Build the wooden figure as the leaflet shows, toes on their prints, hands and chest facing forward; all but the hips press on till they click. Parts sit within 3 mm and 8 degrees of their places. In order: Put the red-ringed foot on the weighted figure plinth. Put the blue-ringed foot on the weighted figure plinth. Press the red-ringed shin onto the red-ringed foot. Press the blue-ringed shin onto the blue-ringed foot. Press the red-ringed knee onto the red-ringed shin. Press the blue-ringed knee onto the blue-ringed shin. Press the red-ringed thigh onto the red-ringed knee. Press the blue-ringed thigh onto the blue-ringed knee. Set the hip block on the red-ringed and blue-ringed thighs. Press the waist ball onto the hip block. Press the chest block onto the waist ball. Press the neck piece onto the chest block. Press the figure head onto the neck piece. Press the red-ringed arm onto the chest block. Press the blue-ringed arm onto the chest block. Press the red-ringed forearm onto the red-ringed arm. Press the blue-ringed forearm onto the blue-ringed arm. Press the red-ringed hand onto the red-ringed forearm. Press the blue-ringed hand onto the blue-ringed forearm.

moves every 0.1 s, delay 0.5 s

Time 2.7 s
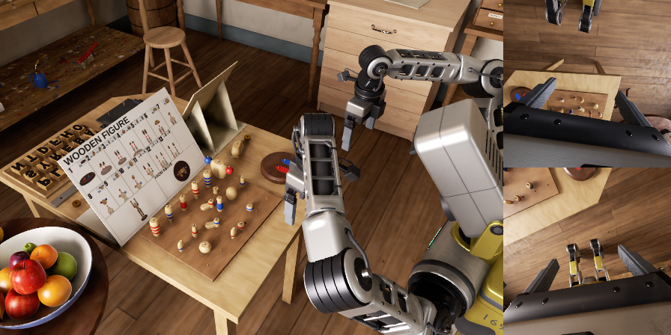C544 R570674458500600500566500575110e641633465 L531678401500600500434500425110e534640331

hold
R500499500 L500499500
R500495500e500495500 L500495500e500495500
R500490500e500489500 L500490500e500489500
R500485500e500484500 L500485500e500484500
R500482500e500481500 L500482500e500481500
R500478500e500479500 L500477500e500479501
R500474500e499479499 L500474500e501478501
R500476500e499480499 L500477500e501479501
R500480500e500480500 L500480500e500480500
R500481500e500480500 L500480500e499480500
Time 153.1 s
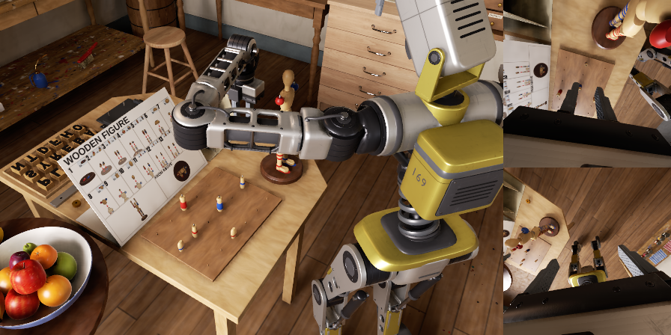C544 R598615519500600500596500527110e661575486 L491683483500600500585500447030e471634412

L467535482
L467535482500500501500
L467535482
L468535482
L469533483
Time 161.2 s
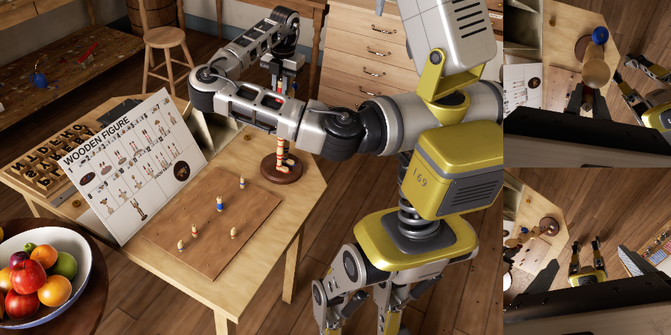C544 R599615519500600500596500527110e661574486 L521667498500600501585501447018e477626442

hold
hold
hold
L500501500
L500503500500500500512
hold
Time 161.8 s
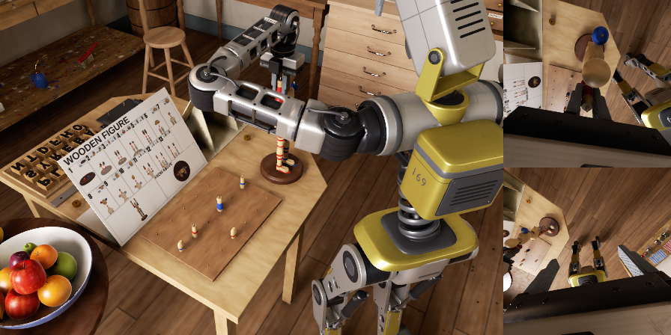C544 R598615519500600500596500527110e661574486 L521666498499600500585500447018e477626443

hold
hold
hold
hold
L500489500
L500476500
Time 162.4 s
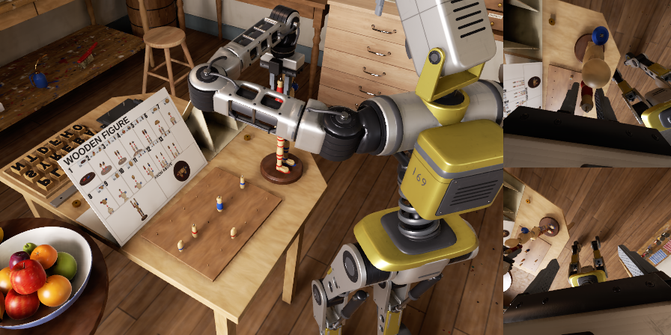C544 R598615519500600500596500527110e661574486 L521667498500600500585500447030e477626443

L501467500
L500466499e504481500
L495476495e501482492
L489490489e496493485
L480508482
L474522476
L472531473
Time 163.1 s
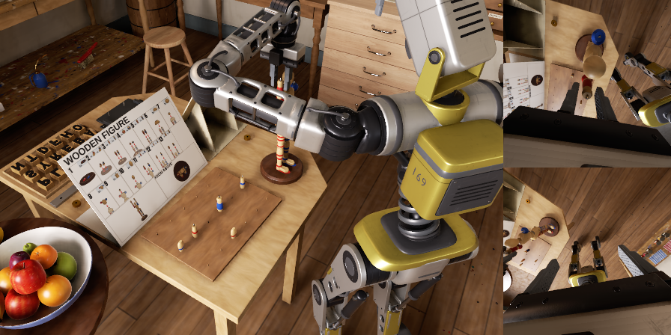C544 R598615519500600500596500527110e661574486 L521656498500600500585500447030e478620443

L472535473
L474538476
L476540478
L477542479
L477543480
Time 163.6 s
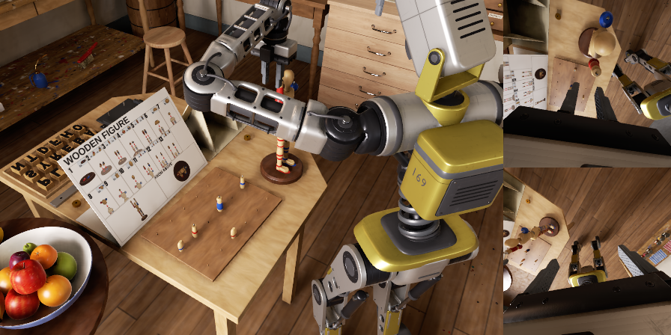C544 R598615519500600500596500527110e661575486 L511658489500600500585500447030e473625428

L478544481
L480544482
L480545483
L480545484
L480545484
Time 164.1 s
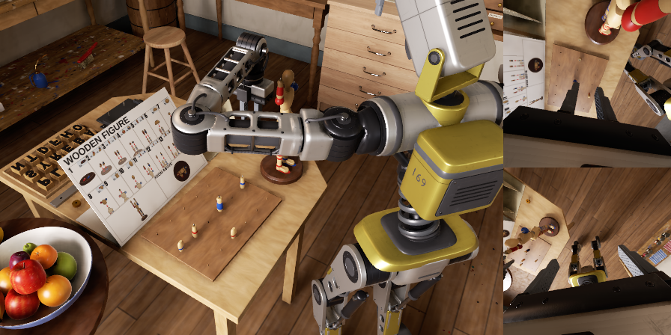C544 R598615519500600500596500527110e661575486 L496682475500600500585500447030e471635408

L481546484
L481545484
L482543485
L486535489
L491525493
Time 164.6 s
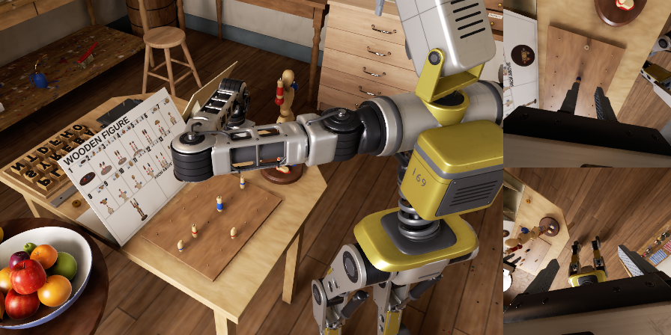C544 R598615519500600500596500527110e661575486 L485708465500600499585500447030e473638396

L496512496
L499503499
hold
hold
hold
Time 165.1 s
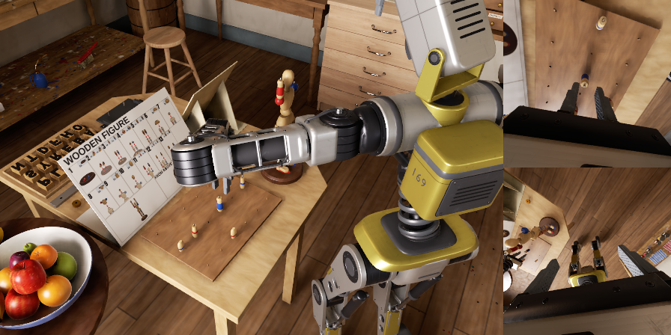C544 R598615519500600500596500527110e661575486 L477727459500600499585500447030e474638396

L500511500
L500523501
L500527501
L500524500
L500520500
L500515500
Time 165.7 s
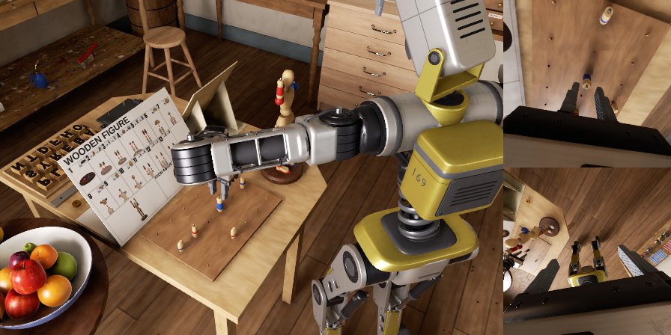C544 R598615519500600500596500527110e661575486 L477730458500600500585500447030e473639397

L500508500
hold
hold
hold
hold
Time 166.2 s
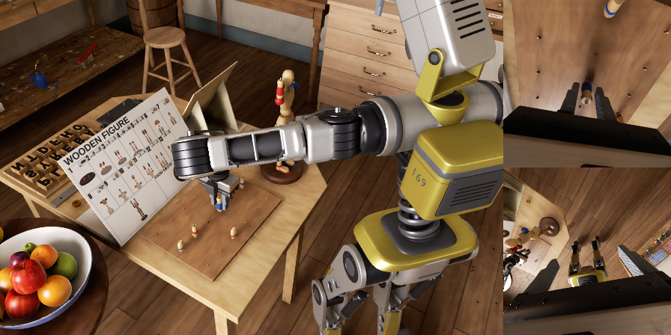C544 R598615519500600500596500527110e661575486 L477743458500600499585500447030e472642403

L500500500500500499470
hold
hold
hold
hold
hold
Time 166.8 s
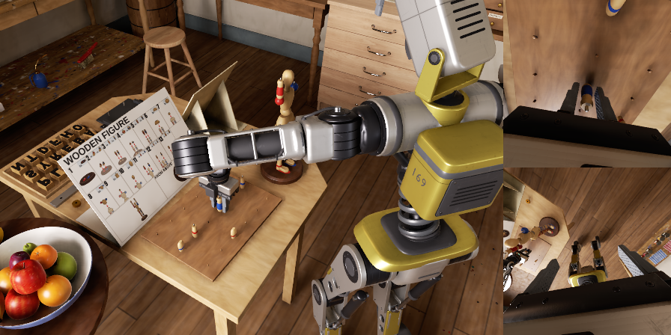C544 R598615519500600500596500527110e661575486 L477744458500600500585500447030e472642404

L500488500
L500474500
L500461500
L500452500500500500500
L500447500
Re500500501 L500446500e507498478
L500446500
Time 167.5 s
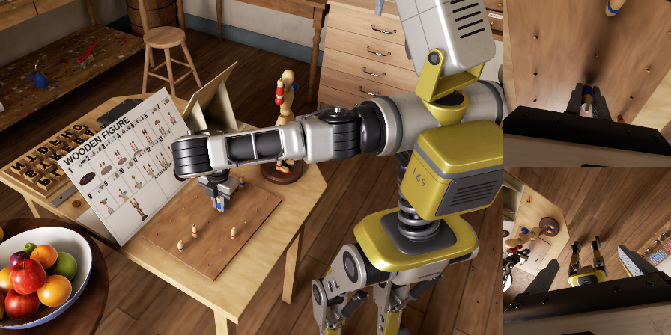C544 R598615519500600500596500527110e661575486 L477738458500600500585500447018e472640400

L500447500
L500447499
L500446500
L501446501
L502447503
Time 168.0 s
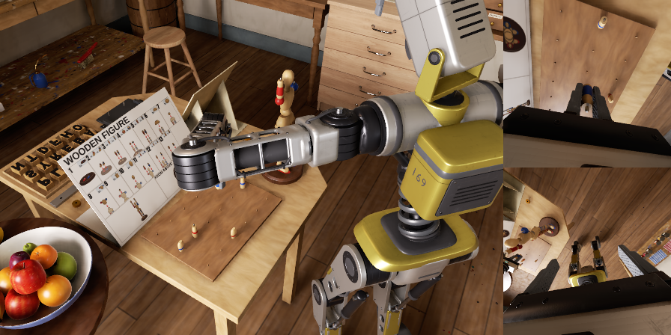C544 R598615519500600500596500527110e661575486 L477713458500600500585500447018e476637388

L508449509
L515452516
L522459524
L528466530
L532473535
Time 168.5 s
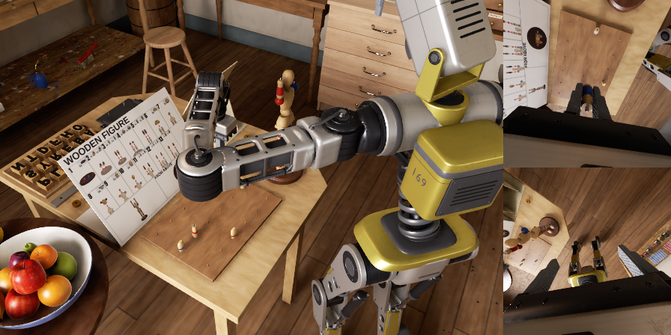C544 R598615519500600500596500527110e661575486 L477683458500600500585500447018e476637387

L534478536e497485549
L535480536e501482548
L535479536e506479549
L535480537e510476546
L535480537e515470542
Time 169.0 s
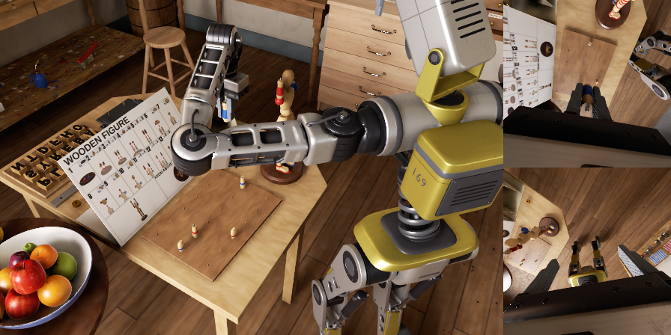C544 R598615519500600500596500527110e661575486 L488660470500600500585500447018e471633408

L535480536e519465536
L535480536e524462533
L535481536e527469534
L534484536
L530496531
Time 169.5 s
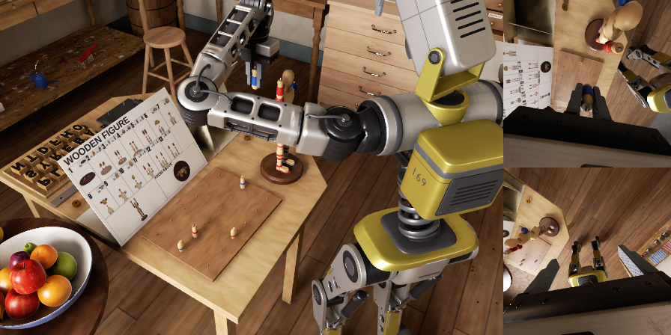C544 R598615519500600500596500527110e661575486 L507649490500600499585500447018e475620434

L524510525
L516528517
L509541510
L504539504
L501528501
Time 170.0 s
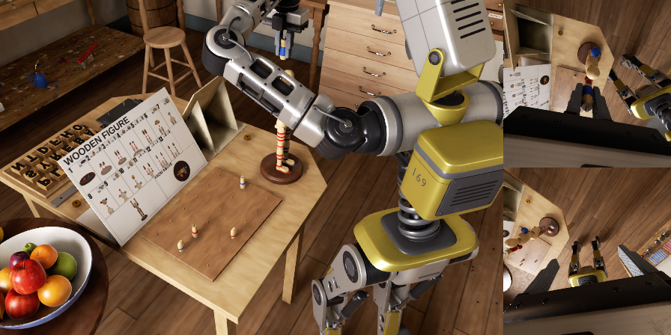C544 R598615519500600500596500527110e661575486 L526639510500600499585500447018e490606454

L500514500
L500505500
hold
hold
hold
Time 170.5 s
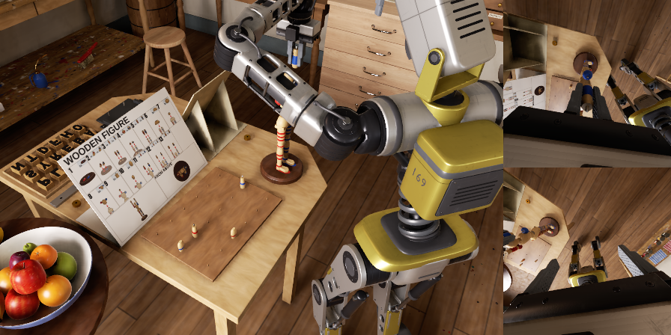C544 R598615519500600500596500527110e661575486 L532656517500600500585500447018e490612459

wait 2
L500508499
L500516499
L500517500
L500514500e499502500
L500508500
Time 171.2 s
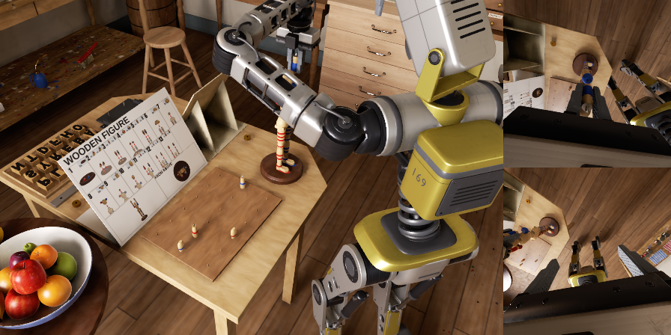C544 R598615519500600500596500527110e661575486 L532658517500600500585500447018e490613459

hold
hold
L500504500
L500508500
L500510500
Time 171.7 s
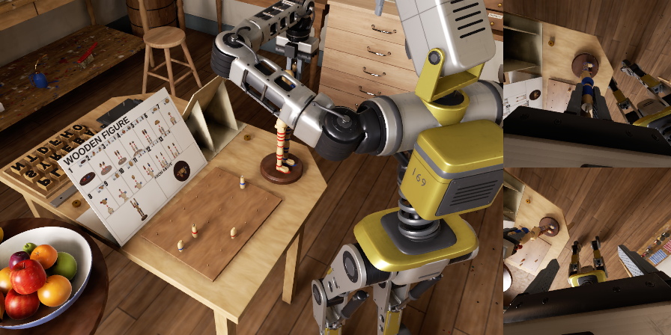C544 R598615519500600500596500527110e661575486 L532665516500600500585500447018e489615459

L500511499
L499511499
hold
hold
hold
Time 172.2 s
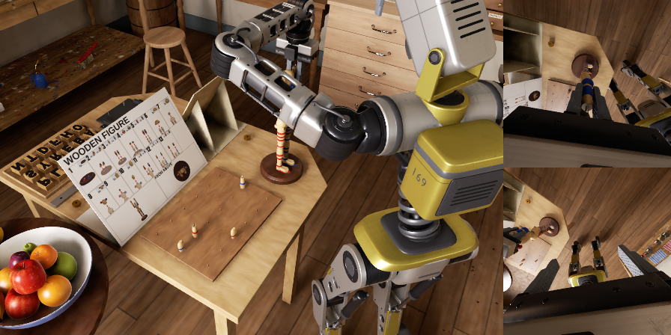C544 R599615519500600500596500527110e661575486 L533667517500600501585500447018e489616459

L499507499
L499503499
L499500499
L499498499
L500498500
L500498500
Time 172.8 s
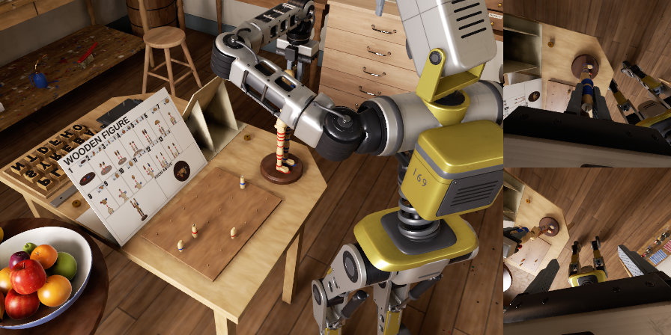C544 R599615519500600500596500527110e661575486 L533667517500600501585500447018e489616459

hold
hold
L500500500
L500502500500500500512
hold
